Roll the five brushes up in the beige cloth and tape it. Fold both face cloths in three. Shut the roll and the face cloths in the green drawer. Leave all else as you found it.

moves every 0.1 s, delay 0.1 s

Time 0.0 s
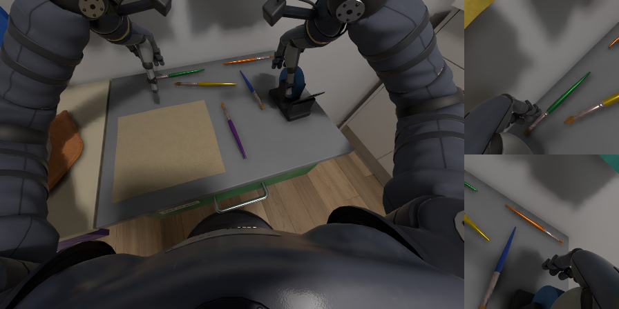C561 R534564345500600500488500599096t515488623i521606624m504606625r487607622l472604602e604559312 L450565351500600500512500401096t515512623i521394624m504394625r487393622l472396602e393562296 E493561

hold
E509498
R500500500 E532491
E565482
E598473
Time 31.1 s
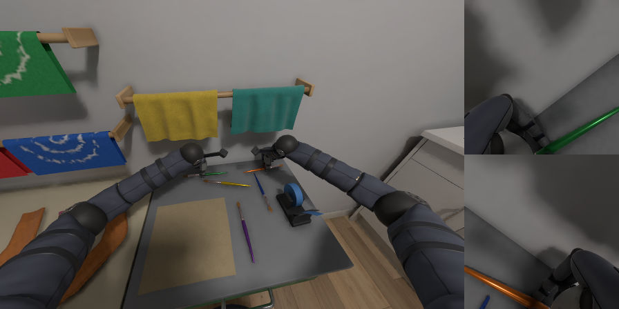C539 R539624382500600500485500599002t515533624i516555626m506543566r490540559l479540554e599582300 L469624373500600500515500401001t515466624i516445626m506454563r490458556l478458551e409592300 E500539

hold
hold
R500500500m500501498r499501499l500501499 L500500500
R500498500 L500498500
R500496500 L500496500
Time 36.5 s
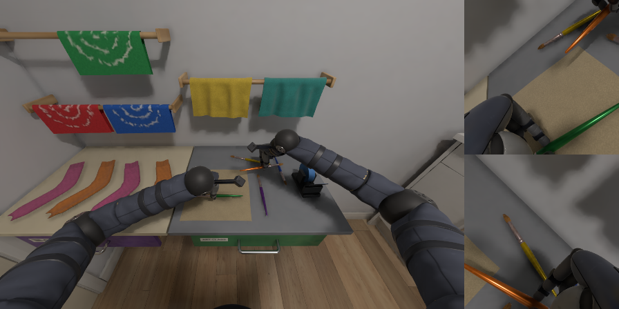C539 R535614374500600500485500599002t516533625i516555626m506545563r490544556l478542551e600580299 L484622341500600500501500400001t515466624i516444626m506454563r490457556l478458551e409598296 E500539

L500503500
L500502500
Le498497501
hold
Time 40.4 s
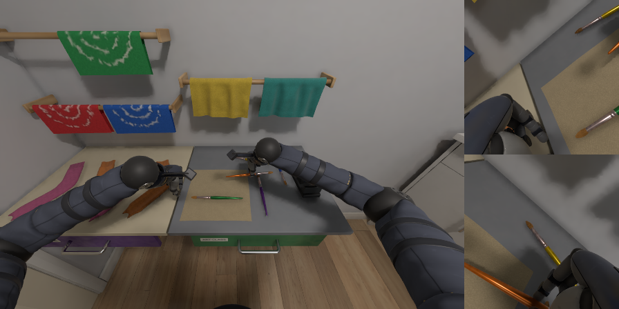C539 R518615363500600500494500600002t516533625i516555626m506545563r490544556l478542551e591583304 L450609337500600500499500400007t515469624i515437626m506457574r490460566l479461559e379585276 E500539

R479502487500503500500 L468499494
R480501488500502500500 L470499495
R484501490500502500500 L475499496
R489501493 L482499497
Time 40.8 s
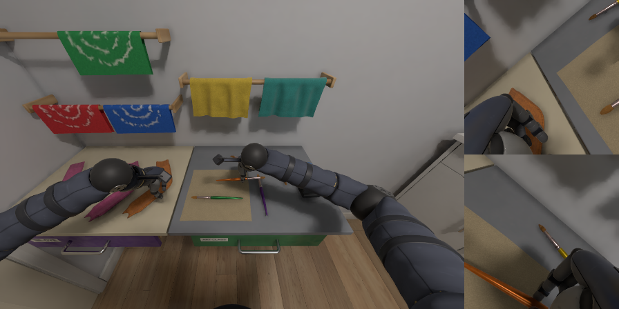C539 R509616358500600500498500600002t516533625i516555626m506545563r490544556l478542551e585584306 L437609335500600500499500400007t515469624i515437626m506457574r490460566l479461559e370578265 E500539

R493501496 L490500498
R498500498
Re498504499
hold
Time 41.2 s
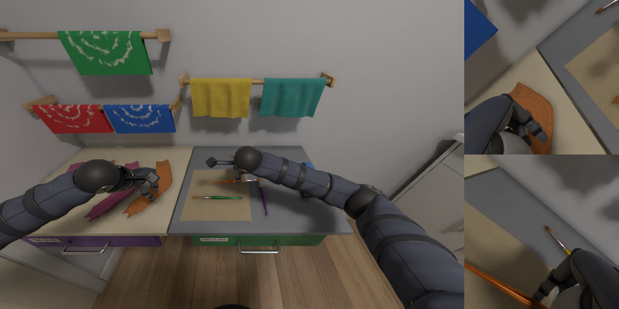C539 R507616356500600500499500600002t516533625i516555626m506545563r490544556l478542551e583585306 L433609334500600500499500400007t515469624i515437626m506457574r490460566l479461559e369576262 E500539

hold
hold
R497500499500501500500
R492501497
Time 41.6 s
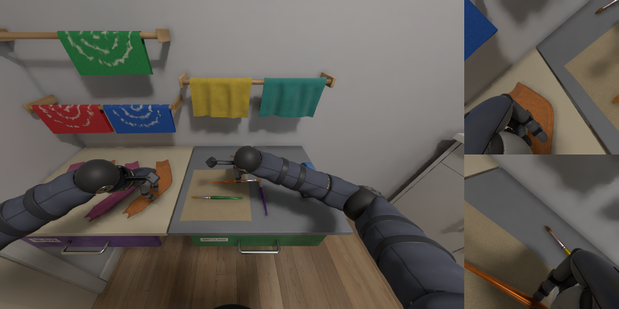C539 R507616356500600500499500600002t516533625i516555626m506545563r490544556l478542551e582585306 L433609334500600500499500400007t515469624i515437626m506457574r490460566l479461559e369576262 E500539

R486503494500502500500
R482504492500503500500e485497506
R478504490500503500500e483490509
R476504489500503500500e481489509
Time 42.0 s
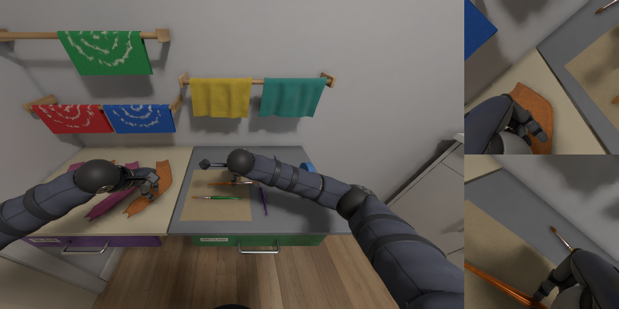C539 R500618353500600500502500600002t516533625i516555626m506545563r490544556l478542551e576584309 L433609334500600500499500400007t515469624i515437626m506457574r490460566l479461559e369576262 E500539

R477505489500503500500e480487509
R479506491500503500500e481487508
R483506493500502500500e485492505
R488507494e489496503
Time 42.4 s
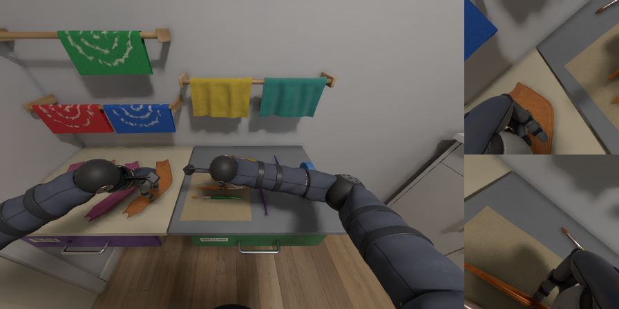C539 R490620349500600500507500600002t516533625i516555626m506545563r490544556l478542551e568579312 L433609334500600500499500400007t515469624i515437626m506457574r490460566l479461559e369576262 E500539

R494507497e494496502
R497506499e498495502
R499504499e500493502
R500503499e499493502
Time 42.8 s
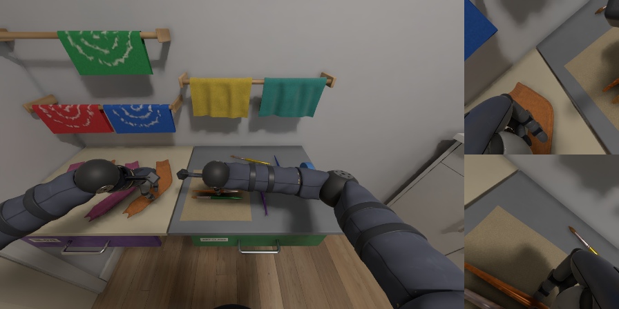C539 R488623348500600500507500600002t516533625i516555626m506545563r490544556l478542551e567577313 L433609334500600500499500400007t515469624i515437626m506457574r490460566l479461559e369576262 E500539

hold
hold
hold
Rt500507498i501493498
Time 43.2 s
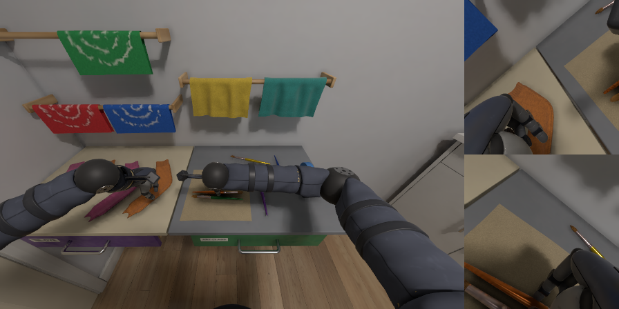C539 R488623348500600500507500600002t516533625i516555626m506545563r490544556l478542551e567576313 L433609334500600500499500400007t515469624i515437626m506457574r490460566l479461559e369576262 E500539

Rt500501500i500499500
R500500500t500499500i500501500
Rt500497500i500502500
Rt500496499i499503499
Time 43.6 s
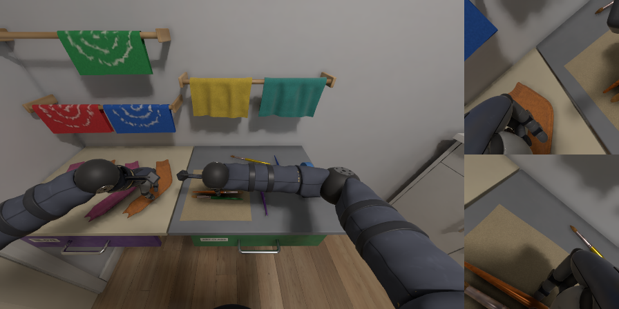C539 R488623348500600500507500600004t515532625i516557627m506545563r490544556l478542551e567576313 L433609334500600500499500400007t515469624i515437626m506457574r490460566l479461559e369576262 E500539

Ri499507499m500500502r500499502l500499501
Rt500499500i499505499m500500504r500498504l500499503
Rt500502500m500499504r500498507l501498506
Rm500499507r500499504
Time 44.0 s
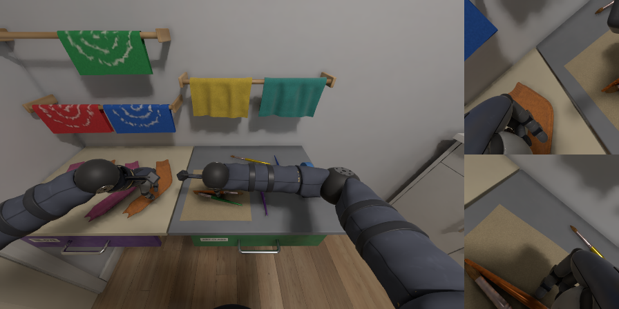C539 R488623348500600500507500600009t515529624i515562625m506544566r490542559l478540553e567576313 L433609334500600500499500400007t515469624i515437626m506457574r490460566l479461559e369576262 E500539

Rm500500504r500500504l501500502
Rm500501504r500500502l500500502
Rm500500502r500500502
Rm500500502r500500502
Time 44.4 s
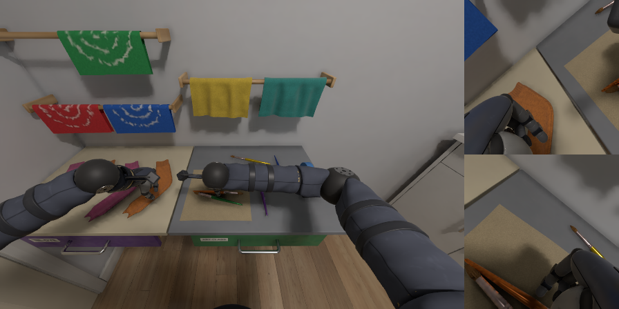C539 R488623348500600500507500600008t515531624i515563625m507544571r490541564l478539557e567576313 L433609334500600500499500400007t515469624i515437626m506457574r490460566l479461559e369576262 E500539

R500499500m500500502l500500502
R500497500m500500502r500499501
R500494500r500499501l501500501
R500491500
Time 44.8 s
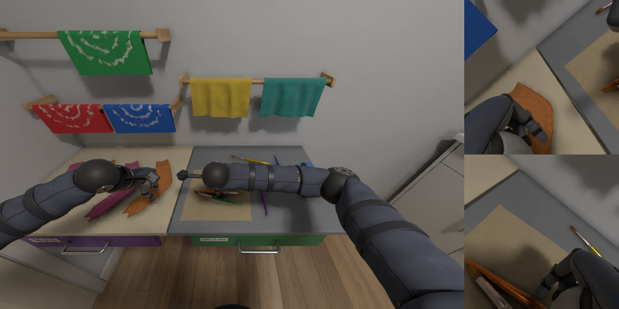C539 R488623348500600500507500600007t515531624i515563625m507544574r490541565l478539559e567575313 L433609334500600500499500400007t515469624i515437626m506457574r490460566l479461559e369576262 E500539

R502488501500501500500
R506488502500504500500
R513488506500507500500
R521489510500510500500
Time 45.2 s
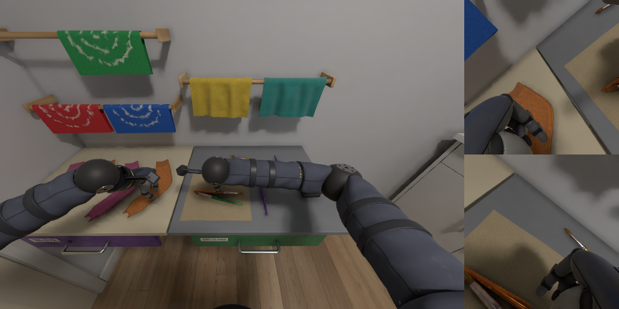C539 R489618349500600500511500599007t515531624i515563625m507544574r490540566l479539559e568572314 L433609334500600500499500400007t515469624i515437626m506457574r490460566l479461559e369576262 E500539

R526490513500512500500
R528491514500513500500e512483501
R524492512500512500500
R517493509500509500500
